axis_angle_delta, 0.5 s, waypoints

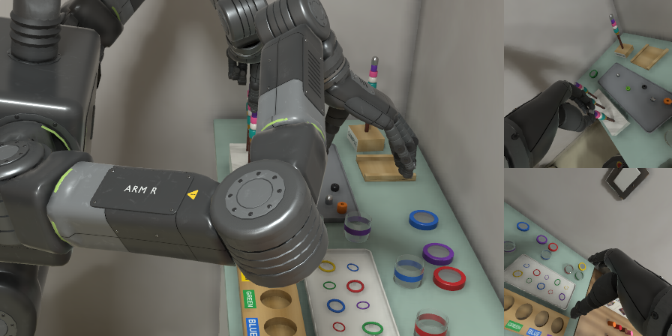R 471 -99 1054, 0 0 -100, 100 0 0, 96, tips 15 -12 123, 21 106 124, 4 106 125, -13 107 122, -28 104 102. L 367 287 963, -1 -1 -100, -20 -98 1, 5, tips 14 -37 124, 23 -58 125, 6 -58 125, -10 -41 61, -21 -39 56. Base. Camera 235 -1071 1584, 8 87 -48, 100 -7 4

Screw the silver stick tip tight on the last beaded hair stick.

right position: -0.1 0.1 0.0; rotation: -0.62 -0.78 0.09 0.1
left position: -0.1 0.1 0.0; rotation: 0.00 0.00 -1.00 53.5; gripper: 0.0; thumb: 0.1 -1.1 -0.3; index: -0.1 0.6 -0.2; middle: 0.0 0.5 -0.2; ring: 0.0 -0.1 -0.4; little: 0.0 0.0 -0.3
base: 0.0 0.0 0.0
